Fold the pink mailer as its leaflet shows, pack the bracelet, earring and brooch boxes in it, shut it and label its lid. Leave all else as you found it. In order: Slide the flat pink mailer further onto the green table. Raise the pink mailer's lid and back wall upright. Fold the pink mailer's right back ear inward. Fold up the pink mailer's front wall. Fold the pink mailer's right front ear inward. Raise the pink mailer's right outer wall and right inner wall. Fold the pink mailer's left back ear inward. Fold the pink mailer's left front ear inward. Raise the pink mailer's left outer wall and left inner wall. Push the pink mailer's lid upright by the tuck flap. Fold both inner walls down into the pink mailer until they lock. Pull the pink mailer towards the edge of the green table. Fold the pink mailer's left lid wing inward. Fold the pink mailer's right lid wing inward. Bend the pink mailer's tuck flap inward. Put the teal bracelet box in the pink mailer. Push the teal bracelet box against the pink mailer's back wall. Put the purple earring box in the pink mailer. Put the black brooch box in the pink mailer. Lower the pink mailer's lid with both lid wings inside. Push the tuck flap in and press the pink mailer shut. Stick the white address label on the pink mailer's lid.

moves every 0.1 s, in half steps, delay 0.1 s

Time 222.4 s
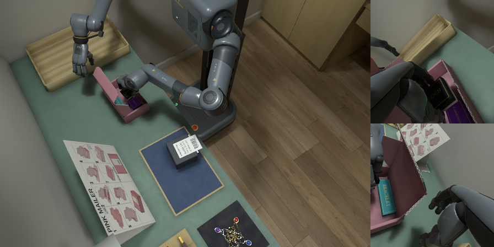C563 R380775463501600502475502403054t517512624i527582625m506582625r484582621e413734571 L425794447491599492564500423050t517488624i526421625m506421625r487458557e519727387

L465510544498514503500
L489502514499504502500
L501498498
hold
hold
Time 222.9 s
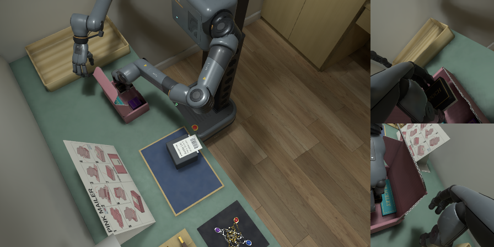C563 R380775463501600502475502403054t517512624i527582625m506582625r484582621e413734571 L420795453489599491559499419050t517488624i526421625m506421625r487458557e512729390

hold
L500530500
L500560500
L500568500
L500562500
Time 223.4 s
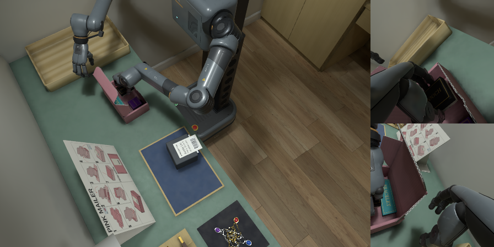C563 R380775463501600502475502403054t517512624i527582625m506582625r484582621e413734571 L420805453489599491559499419050t517488624i526421625m506421625r487458557e512734392

L500552500
L501540498
L501522498
L500506500
hold
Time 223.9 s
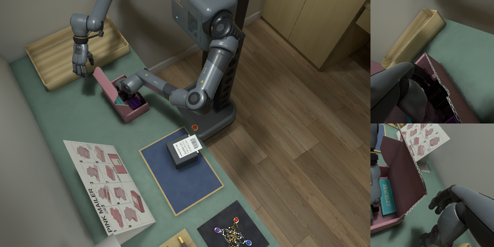C563 R380775463501600502475502403054t517512624i527582625m506582625r484582621e413734571 L420814453489599491559500419050t517488624i526421625m506421625r487458557e511739394

hold
Lt501494500i500503500m500503500
Lt500499500i500500501m500501500
Lt500501500i500499500m500499500
Lt500501500i500498500m500498500
Lt500502500i500498500m500497500
Lt500502500i500497500m500497500
Lt500504500i500495500m500495500r500501503
Lt500503500r500502506
Lr500502506
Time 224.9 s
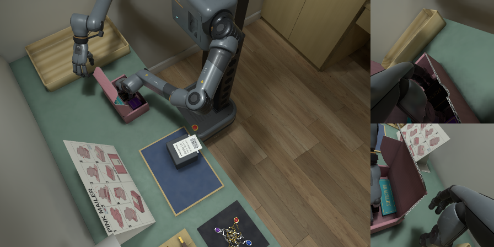C563 R380775463501600502475502403054t517512624i527582625m506582625r484582621e413734571 L420814453489599491559500419062t517493624i527415625m506415625r487459560e512739394

Lr500501506
Lt500499500
hold
L501484498r500500501
L504454498501498503500e506472485
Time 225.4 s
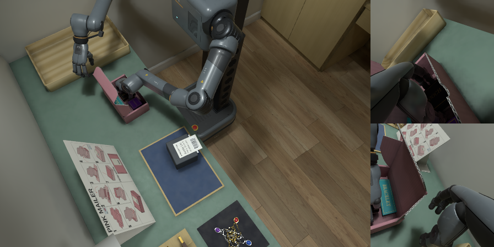C563 R380775463501600502475502403054t517512624i527582625m506582625r484582621e413734571 L420813452489599491559500419062t517493624i527414625m506414625r487460566e512738393

L513436482504494505500e530464473
L528436456511486509500
L541440438518478513500
L547438428520474517500
L549438424520474517500
